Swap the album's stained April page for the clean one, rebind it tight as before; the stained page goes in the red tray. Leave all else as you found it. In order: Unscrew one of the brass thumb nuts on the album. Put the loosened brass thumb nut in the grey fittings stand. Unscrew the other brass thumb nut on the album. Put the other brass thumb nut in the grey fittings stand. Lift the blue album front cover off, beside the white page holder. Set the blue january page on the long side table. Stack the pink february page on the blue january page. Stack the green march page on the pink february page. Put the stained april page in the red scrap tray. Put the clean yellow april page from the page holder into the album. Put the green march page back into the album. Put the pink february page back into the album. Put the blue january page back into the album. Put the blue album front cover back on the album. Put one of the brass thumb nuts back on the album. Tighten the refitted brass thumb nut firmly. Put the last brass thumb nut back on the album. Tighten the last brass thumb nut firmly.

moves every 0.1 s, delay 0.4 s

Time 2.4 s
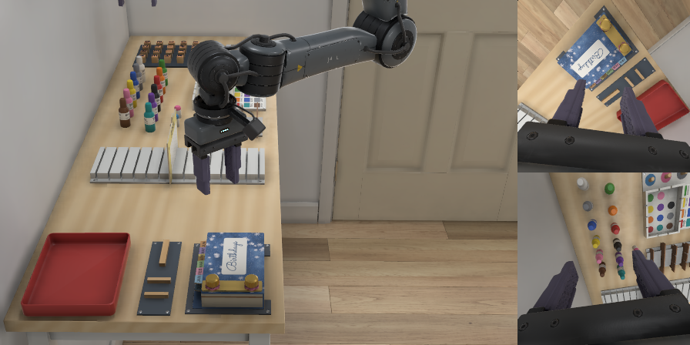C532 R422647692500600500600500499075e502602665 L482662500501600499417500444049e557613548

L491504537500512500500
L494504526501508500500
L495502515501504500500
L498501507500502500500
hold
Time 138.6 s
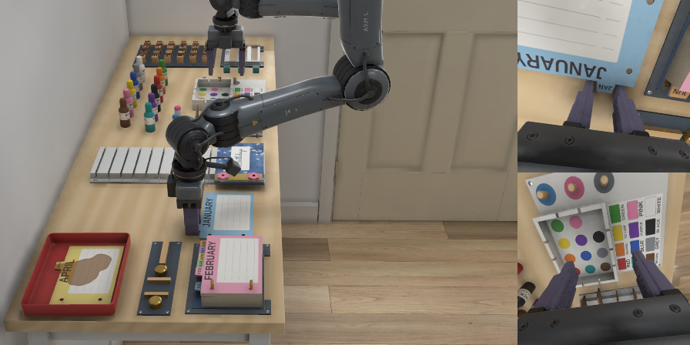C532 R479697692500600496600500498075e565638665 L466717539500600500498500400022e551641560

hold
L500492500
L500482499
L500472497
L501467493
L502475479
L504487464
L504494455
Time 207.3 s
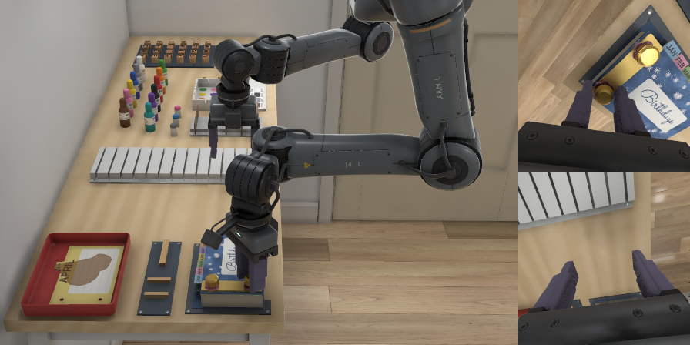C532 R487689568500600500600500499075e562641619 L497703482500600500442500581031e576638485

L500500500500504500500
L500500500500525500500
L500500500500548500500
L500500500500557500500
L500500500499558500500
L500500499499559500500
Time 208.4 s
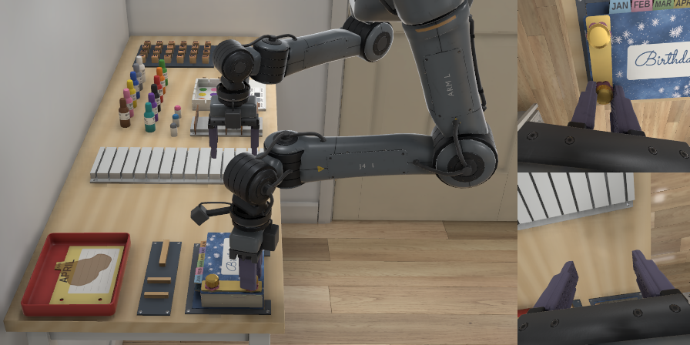C532 R487689568500600500600500499075e562641619 L496703483500600500538500593023e581636484

L500500499500558500500
L499500499500558501500
L499500499500559501500
L499500499500558501500
L499500499500558501500
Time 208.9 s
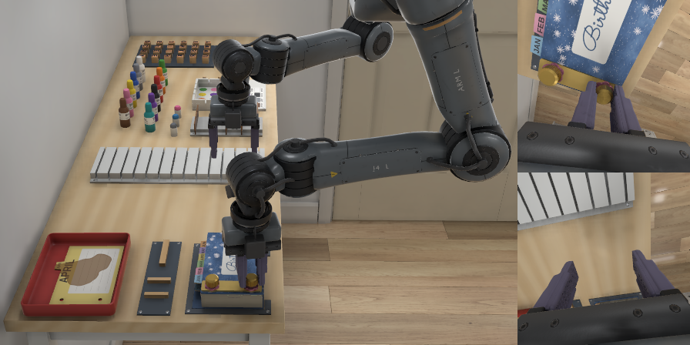C532 R487689568500600500600500499075e562641619 L497703483500600501600500506023e585634486

L499500499500559501500
L499500499500559501500
L498500499500558501500e490504500
L498500499500558501500
L498500500500558500500
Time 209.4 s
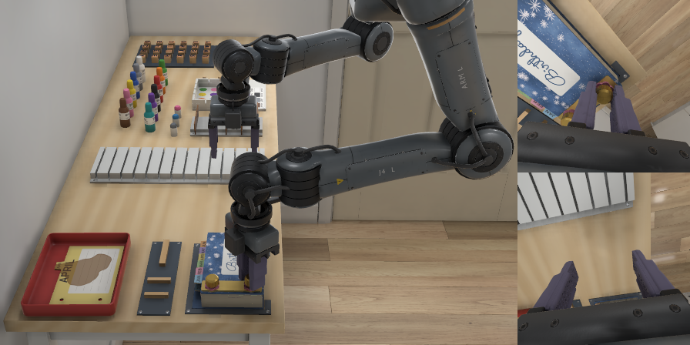C532 R487689568500600500600500499075e562641619 L497704483500600501549500413023e586634487

L498500500500558500500
L499500500500558501500
L499500500500559501500
L499500500500559500500e490503499
L499500500500558500500e495501499
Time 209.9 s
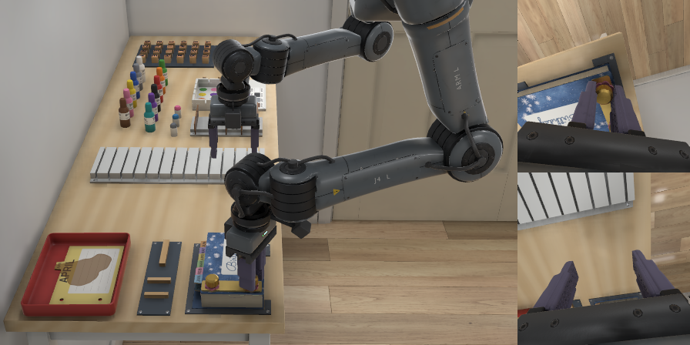C532 R487689568500600500600500499075e562640619 L497704482500600500442500418023e581636487

L499500500500558500500e499500499
L499500500500558500500e500500500
L500500500500559500500e500500499
L500500500500559500500e500500499
L500500500500558500500e500500500
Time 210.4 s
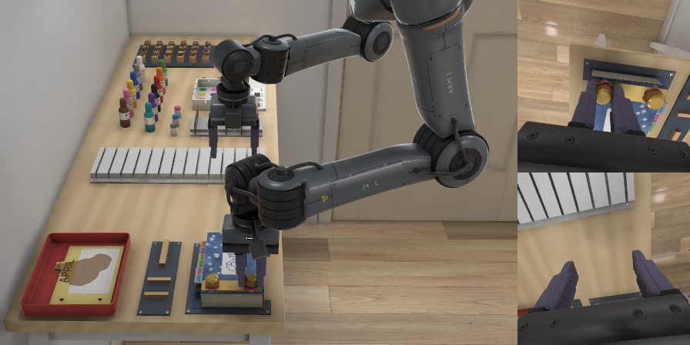C532 R487689568500600500600500499075e562640619 L497704482500600500401500517023e576637486

L500500499500558500500e500500500
L500500499500555500500e500500500
L500500499500534500500
hold
hold
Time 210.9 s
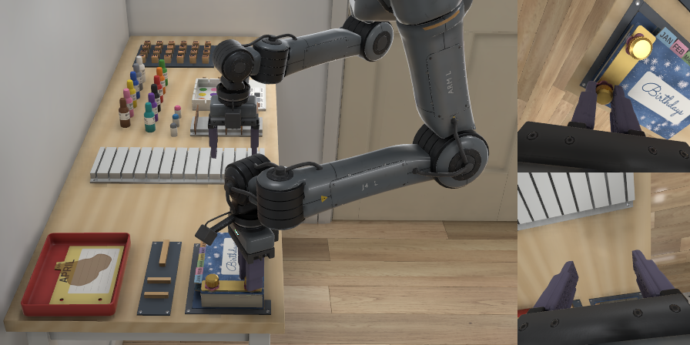C532 R487689568500600500600500499075e562640619 L497704483500600500472500596023e576637486

hold
L500500499500500500510
L500500499500500500508
hold
hold
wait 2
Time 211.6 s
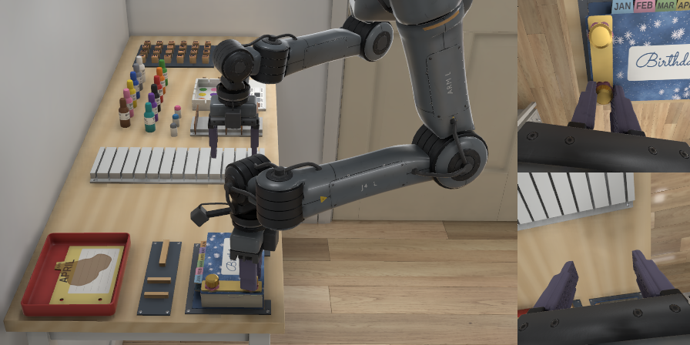C532 R487689568500600500600500499075e562640619 L497704483500600500525500597023e576638486

L500500501500486500500
L500500500500463500500
L501500500500447500500
L500499501500442500500
L500500500500442500500
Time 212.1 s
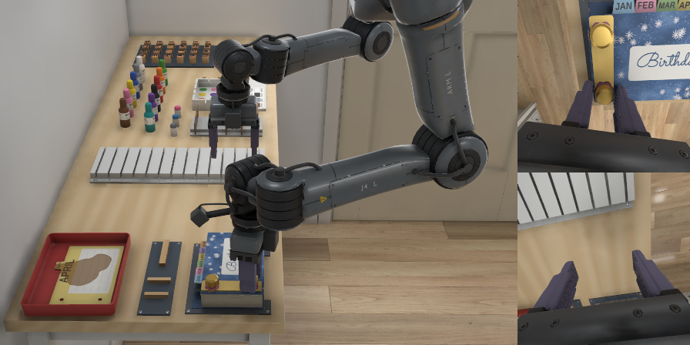C532 R487689568500600500600500499075e562640619 L497704482500600500525500597031e576638486

L500500500500442500500
L500500500500442500500
L500500500499442500500
L500500500499442500500
L500500499500442500500
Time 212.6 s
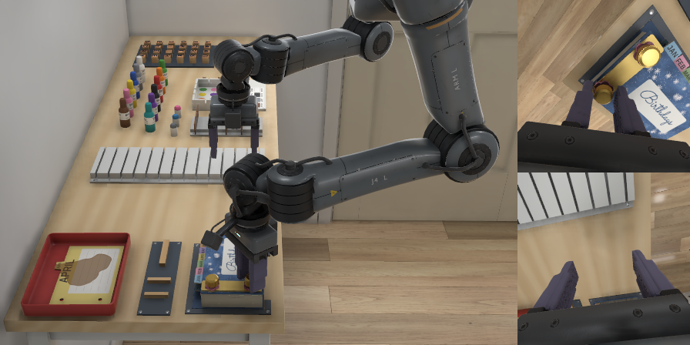C532 R487689568500600500600500499075e562640619 L497704483500600500436500577031e581636488

L500500500500442500500
L500499500500442500500
L500499499499442500500
L500500500499442500500
L500501500500442500500
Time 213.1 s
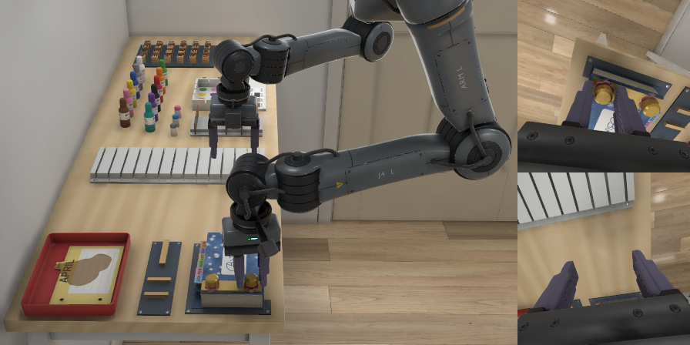C532 R487689568500600499600500499075e562640619 L497704482500600501403500475031e585634487

L500500501500442500500
L499500501500442500500
L500500499500442500500
L500500499500442500500
L500500500500442500500e487506499
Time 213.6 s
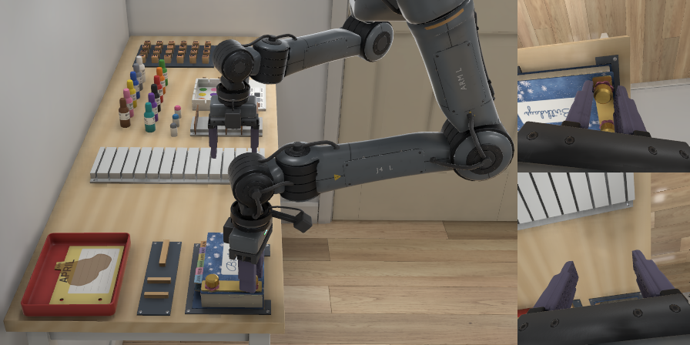C532 R487689568500600499600500499075e562640619 L497704482500600500480500402031e586634486

L500500500500442499500
L500500500500442499500
L500500499500442500500
L500500500500442500500e491502503
L500500501500442499500e496501499
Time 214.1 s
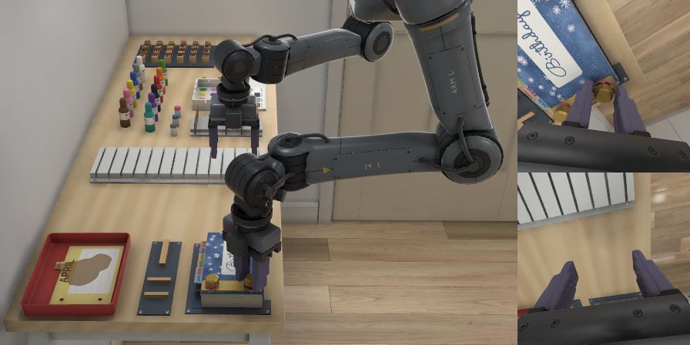C532 R487689568500600500600500499075e562640619 L497704482499600500580501440031e582635486

L500500499500442499500e499500498
L500501499500442500500e501501499
L500501500500442500500e501501499
L500500500500442500500e500500499
L500499500500442500500e500499500
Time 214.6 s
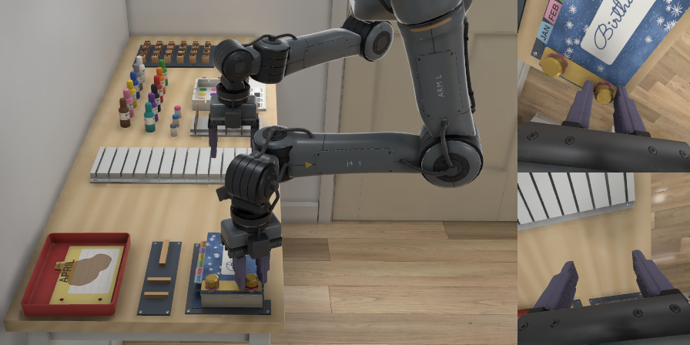C532 R487689568500600500600500499075e562640619 L497704483500600500589500546031e576637486

L500500500500441500500e499500500
L500500500500441500500e496501500
L500500500500455500469e497501500
L500500500500479500500
hold
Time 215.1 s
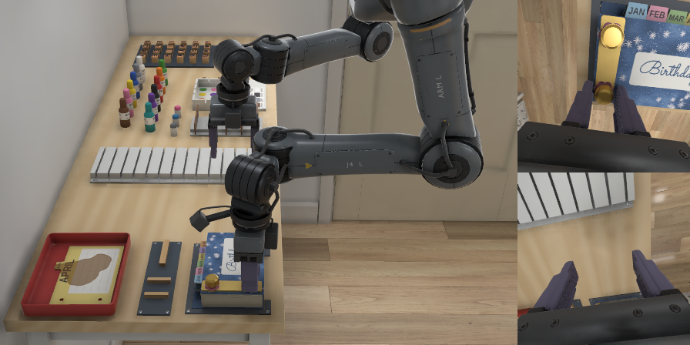C532 R487689568500600500600500499075e562640619 L496704482500600500498500600031e576638486

hold
hold
hold
hold
hold
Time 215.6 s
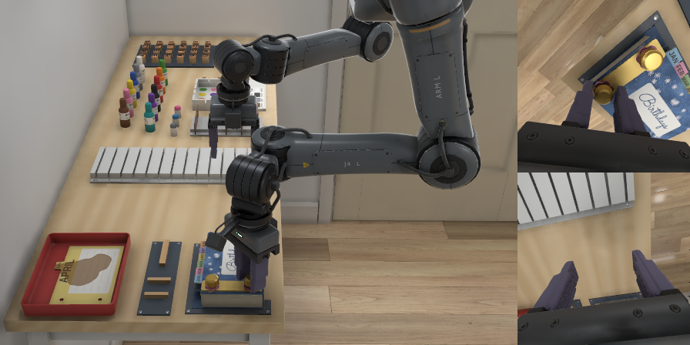C532 R487689568500600500600500499075e562641619 L497704482500600500438500579031e575638486

L500500500500513500500
L500500500500537500500
L500500500500553500500
L500500500500558500500
L500500500500559500500
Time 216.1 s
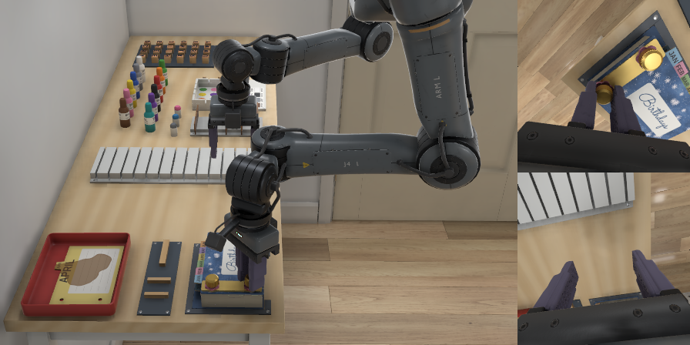C532 R487689568500600500600500499075e562641619 L497704482500600500441500581023e575638486

L500500499500559500500
L500500499500559500500
L500500499500559500500
L500500499500559500500
L500500499500559500500
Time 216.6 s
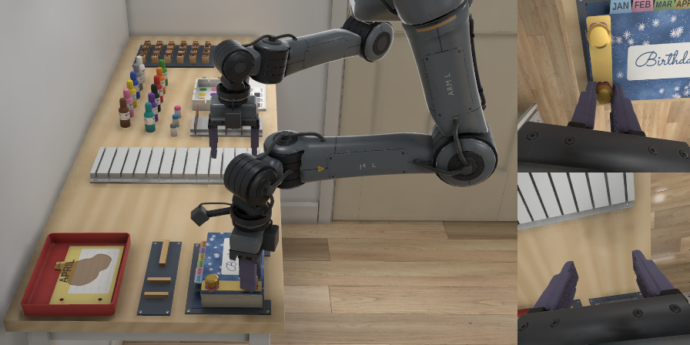C532 R487689568500600500600500499075e562640619 L496704483500600500537500593023e581636485

L500500499500559501500
L500500499500558501500
L499500498500559500500
L499500499500559500500
L499500499500559501500
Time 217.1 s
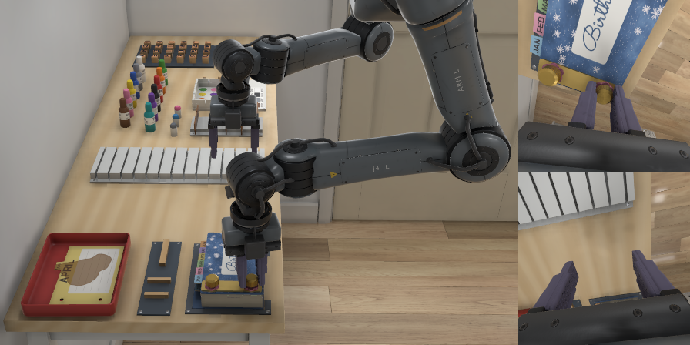C532 R487689568500600500600500499075e562641619 L497704483500600500600500506023e585634485

L499500499500559501500
L499500499500558501500
L498500499500558501500
L498500499500559501500e489504498
L498500499500559501500
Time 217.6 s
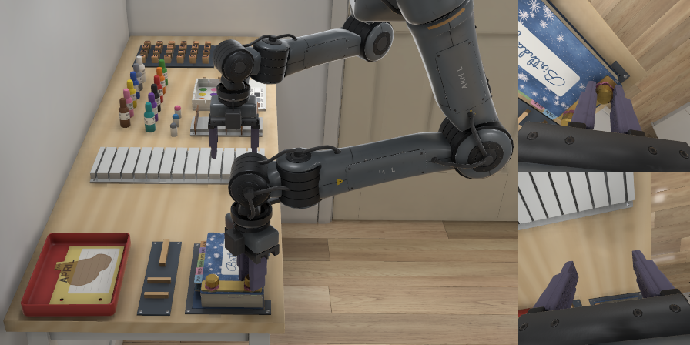C532 R487689568500600500600500499075e562641619 L497704483500600501549500413023e586634487

L498500500500559501500
L498500500500558500500
L499500500500558500500
L499500500500559501500
L499500500500559500500e493503498
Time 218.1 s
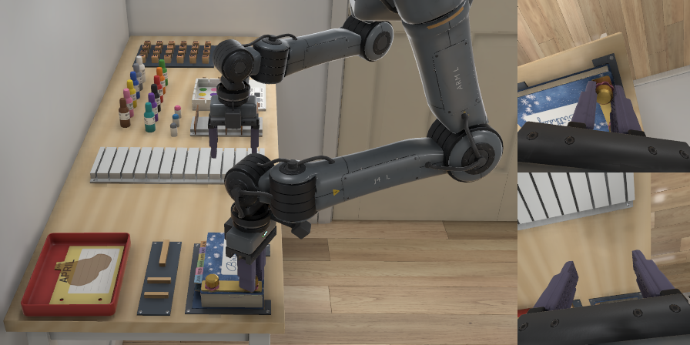C532 R487689568500600500600500499075e562640619 L497704482500600500442500418023e582635487

L499500500500558500500e499501500
L499500500500558501500e501500498
L500500500500558500500e501500499
L500500500500559500500e500499498
L500500500500559500500e501499497
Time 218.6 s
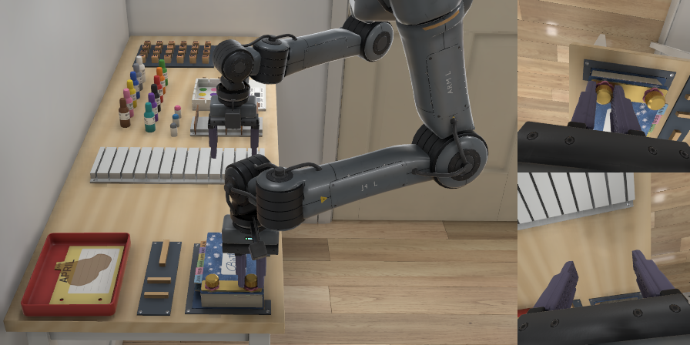C532 R487689568500600500600500499075e562640619 L497704482500600500401500517023e576638486

L500500499500558500500e500500500
L500500499500558500500e500500500
L500500499500545500500
L500500499500521500500
L500500499500505500500
